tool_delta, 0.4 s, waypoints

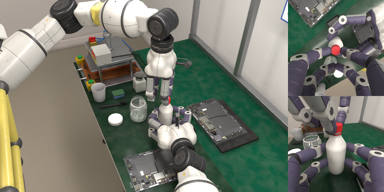R 94 923 919, -17 28 94, 98 0 18, 51, tips 30 -38 233, 29 39 234, -29 39 234, -29 -38 233. L 65 817 932, 0 100 0, -26 0 -97, 24, tips 29 24 234, 29 -26 234, -29 -10 233, -29 9 233. Camera 998, 0 66 75, 100 0 0

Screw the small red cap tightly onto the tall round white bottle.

R500500500500500500485t500526491i500459484m500459484r500540484 L509482501499499588485t500472487i500542480m500537479r500463479
